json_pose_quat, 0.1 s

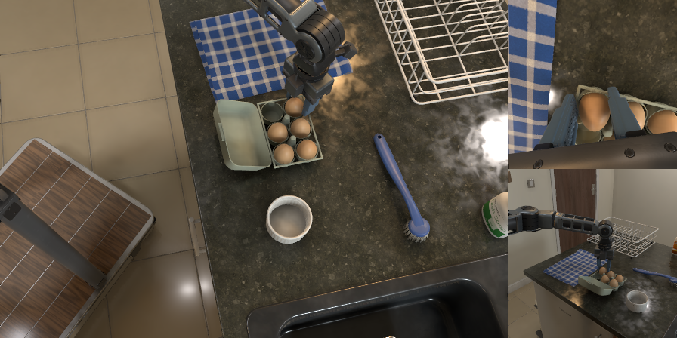R 600 -610 48, 0 0 -100, -32 -95 0, 41. Camera 54 -772 995, 35 16 -92, 54 -84 6
{"arm": {"position": [0.600, -0.610, 0.048], "rotation": [0.000, 0.987, -0.163, 0.001], "gripper": 0.041}}

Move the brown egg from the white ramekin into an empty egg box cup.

{"arm": {"gripper": 0.056}}
